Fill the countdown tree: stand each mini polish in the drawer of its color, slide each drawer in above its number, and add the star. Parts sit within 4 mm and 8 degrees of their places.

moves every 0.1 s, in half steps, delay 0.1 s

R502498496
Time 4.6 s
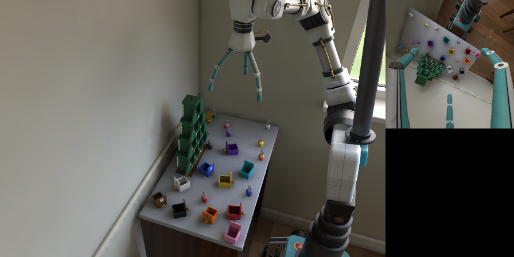C539 R539658501500600500463500407175t500404700i583548700m417548700e608616551

R502496496t500506500i495497500m505497500
R502494496t500512500i490494500m510494500e491508509
R502492496t500512500i490494500m510494500e489510508
Rt500511500i491495500m509495500
Rt500511500i490495500m510495500
Rt500511500i491495500m509495500
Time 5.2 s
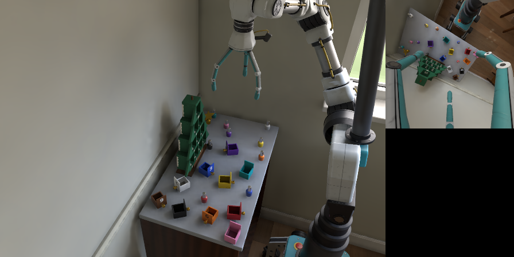C539 R539658501500600500463500407147t500421700i569540700m431540700e607617552

Rt500511500i491495500m509495500
Rt500511500i491494500m509494500
Rt500511500i491494500m509494500
Rt500511500i490494500m510494500
R503498495t500511500i490495500m510495500
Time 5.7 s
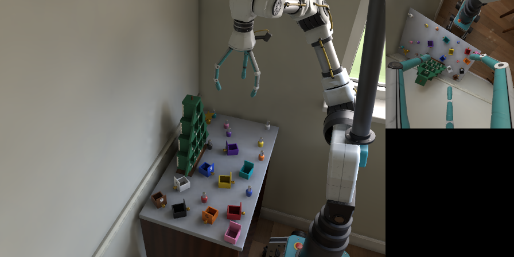C539 R539658501500600500463500407106t500442700i552530700m448530700e607617552

R501496494t500511500i490495500m510495500
Rt500512500i490494500m510494500
Rt500512500i490494500m510494500
R502498496t500512500i490494500m510494500
Rt500512500i489494500m511494500
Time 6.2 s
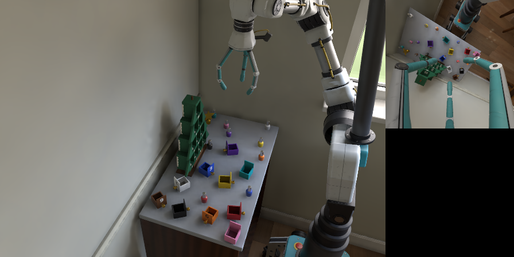C539 R539657500500600500463500407068t500461700i536521700m464521700e607616552

Rt500512500i489494500m511494500
Rt500506500i491495500m509495500
Rt500503500 B500502500
Rt500505499i495497499m505497499 B500509500
R501498494t500501500i499499500m501499500 B500522500
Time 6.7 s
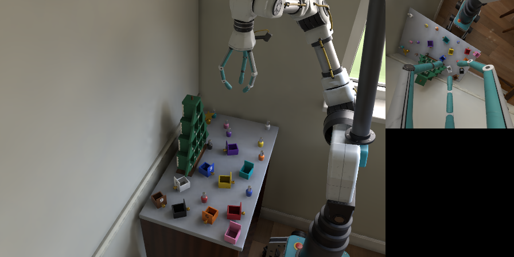C539 R539657500500600499463499407041t500474700i523514700m477514700e607616550

B500536500
B501548500
B501556500
B500560499
B500560499
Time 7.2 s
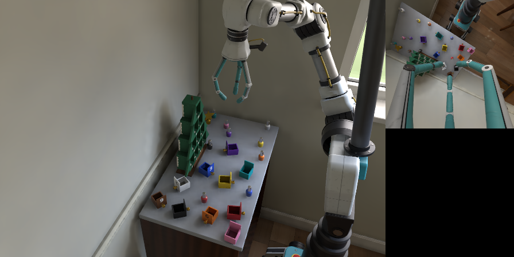C539 R529658477500600500463500407040t500473700i523513700m477513700e596616524

B501557500
B501552500
B500543500
B500532500
B500518500
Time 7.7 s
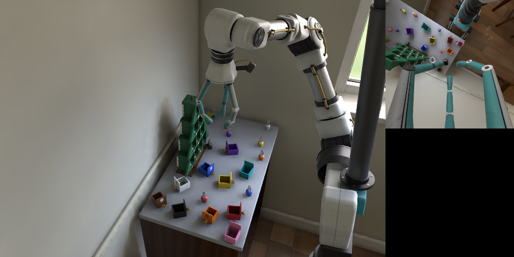C539 R519657451500600500463500407040t500473700i523513700m477513700e587617503

hold
hold
hold
hold
hold
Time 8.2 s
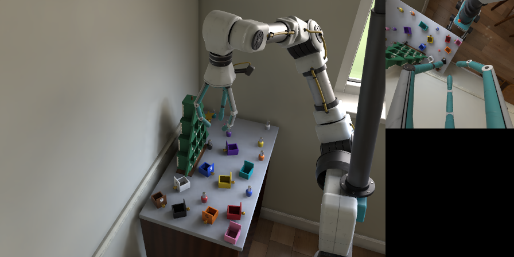C539 R519657451500600499463499407040t500473700i523513700m477513700e587617502

R500498491 B500500500
R501492494e491506509
R504484497e479512518
R505472498e470512522
R505462496e466504520
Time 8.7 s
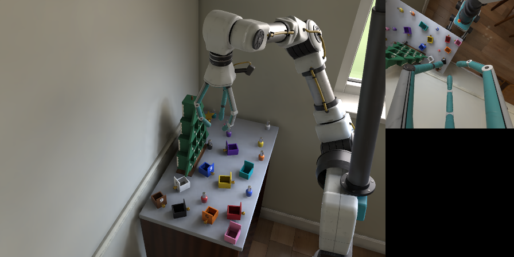C539 R519656450500600500463500407040t500473700i523513700m477513700e585617503

R506450494e468494517
R505440496501500503500e471484512
R503432495e473478504
R500432496e480470498
R500436496e490460493
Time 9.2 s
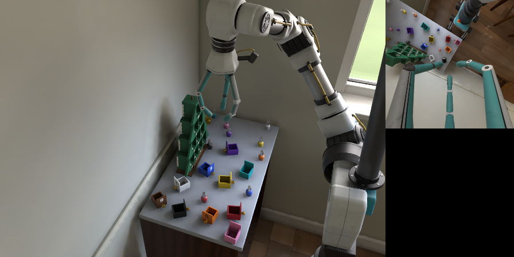C539 R519643450499600500463499407040t500473700i523513700m477513700e579614505

R501440498e499454493
R502444496e504452493
R499448497e506452494
R500448496e506450494
R500448496e506450494
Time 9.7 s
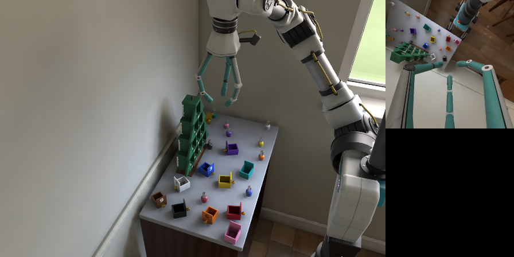C539 R519633450499600500463500407040t500473700i523513700m477513700e580604503

R502448496e505450496
R501448498e504452497
R499448497500500500500e504452497
R499450497e504452497
R499450497e504452497
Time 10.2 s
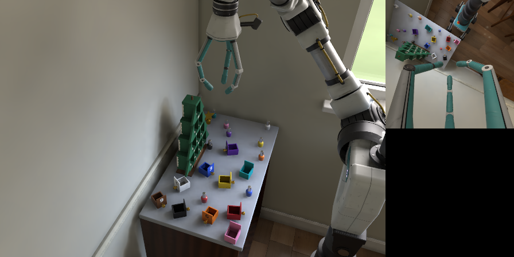C539 R519623450499600500463500407040t500473700i523513700m477513700e581593501

R499450497e503452499
R499448497e501450498
R499446497500500500500e501450498
R502446496e501450498
R502450496e500452500
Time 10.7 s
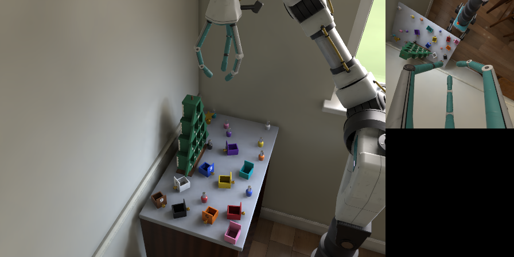C539 R519612450499600500463500407040t500473700i523513700m477513700e582583500

R502448496e500452500
R500450496e499452502
R500448496e499450502
R500448496e499448502
R502448496e501448503
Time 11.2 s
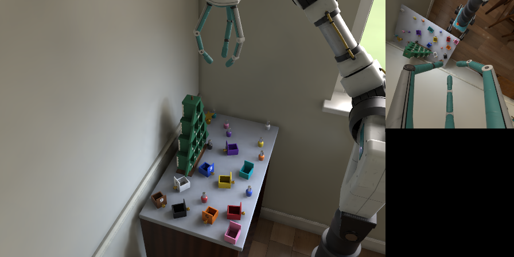C539 R519602450499600500463500407040t500473700i523513700m477513700e582572500

R502452496e500450504
R502460496e500456509
R501470498e498468508
Re499482506
hold
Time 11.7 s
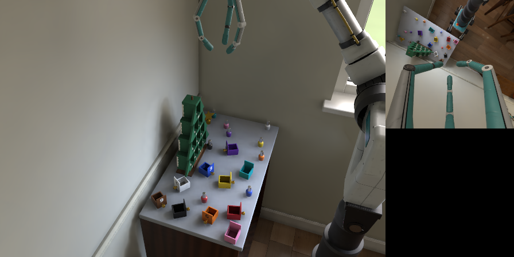C539 R518594450499600500463500407040t500473700i523513700m477513700e582564501

R502496496
hold
R503496495501500498500
hold
hold
R499498497500500500500
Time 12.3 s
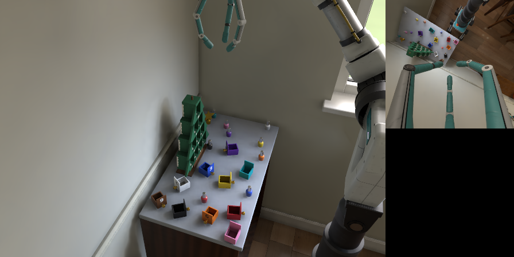C539 R519594451500600500463500407040t500473700i523513700m477513700e582564500

R497502505497500501500
R491512518
R484524534495500502500
R473538554494500503500
R467552573491500504500
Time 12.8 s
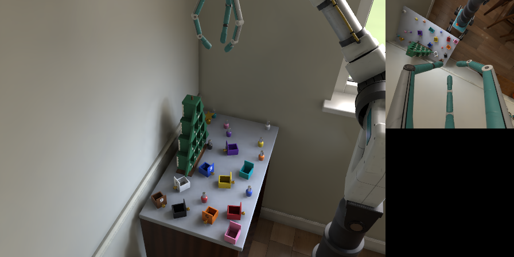C539 R516597455499600497463497407040t500473700i523513700m477513700e582567505

R462568591491500504500
R462586609490500506500
R460604624490500506500
R467624637490502506500e533596604
R475642648490502506500e543606605
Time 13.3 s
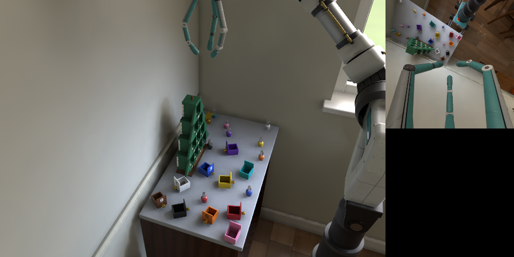C539 R508613475496599491463490408040t500473700i523513700m477513700e584582523

R487660654492500507500e557616606
R502676660494500506500e567626602
R520690661497500505500e585628596
R542700659500498504500
R563706652503498504500
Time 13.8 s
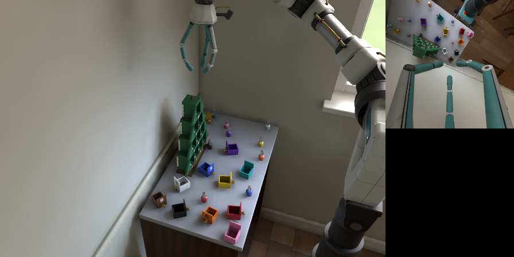C539 R507648508492599485463483408040t500473700i523513700m477513700e599607543

R584704643505496503500
R606700632506496501500
R624692619509494500500
R637680604510492499500
R647664590511490497500
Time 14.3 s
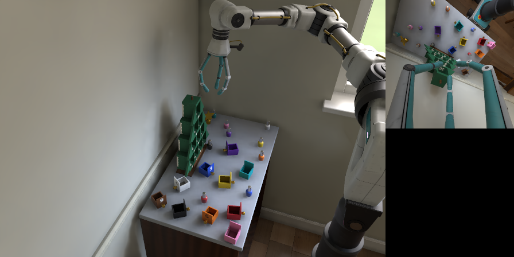C539 R529693539492599489467487407040t500473700i523513700m477513700e626627553

R650646576512488495500
R650628563512488495500
R648610550510488494500
R640590539510488494500
R627572530510488494500
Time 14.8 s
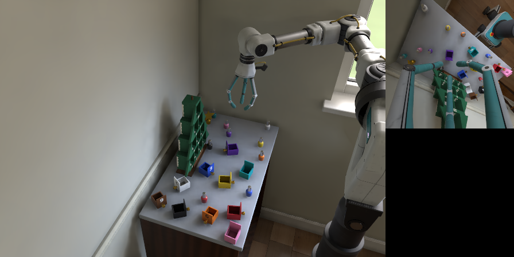C539 R559720553496600495475494403040t500473700i523513700m477513700e653634552

R612556520508490493500
R593542514507492495500
R573530508505492496500
R553520503504494497500
R533510502
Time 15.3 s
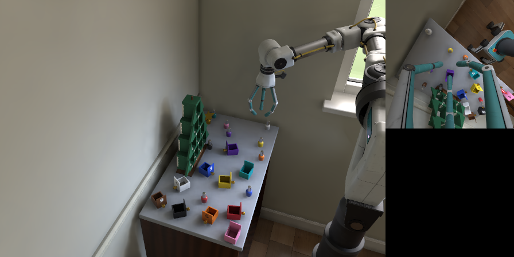C539 R578729557499600499481499402040t500473700i523513700m477513700e667634549

hold
hold
hold
hold
R501520498500498500500
R501544498500496500500
